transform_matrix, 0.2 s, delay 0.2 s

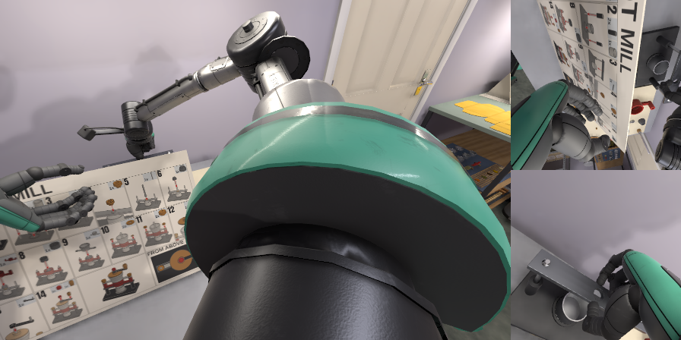R 528 -527 131, 6 0 -100, 71 -70 4, 14, tips 16 26 107, 17 66 108, 6 45 63, -10 43 56, -22 42 51. L 418 -286 284, -27 -95 -17, 1 -18 98, 30, tips 15 -24 124, 21 -69 126, 4 -69 125, -12 -70 122, -28 -72 109. Base. Head -73 38. Camera 42 -82 566, 20 -76 -62, -96 -29 4
right matrix: 0.704 0.708 0.056 0.528 0.709 -0.705 0.004 -0.527 0.042 0.036 -0.998 0.131; gripper: 0.014; thumb: 0.016 0.026 0.107; index: 0.017 0.066 0.108; middle: 0.006 0.045 0.063; ring: -0.010 0.043 0.056; little: -0.022 0.042 0.051
left matrix: 0.962 0.011 -0.274 0.418 -0.267 -0.182 -0.946 -0.286 -0.060 0.983 -0.172 0.284; gripper: 0.030; thumb: 0.015 -0.024 0.124; index: 0.021 -0.069 0.126; middle: 0.004 -0.069 0.125; ring: -0.012 -0.070 0.122; little: -0.028 -0.072 0.109
base: 0.000 0.000 0.000
head: -1.279 0.660

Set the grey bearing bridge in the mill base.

right matrix: 0.703 0.710 0.040 0.528 0.710 -0.704 0.019 -0.526 0.041 0.015 -0.999 0.088; gripper: 0.000; thumb: 0.018 0.041 0.099; index: 0.020 0.050 0.100; ring: -0.011 0.043 0.056; little: -0.022 0.041 0.051
left matrix: 0.962 0.012 -0.274 0.419 -0.267 -0.183 -0.946 -0.286 -0.062 0.983 -0.172 0.283; index: 0.021 -0.068 0.125; little: -0.027 -0.072 0.109
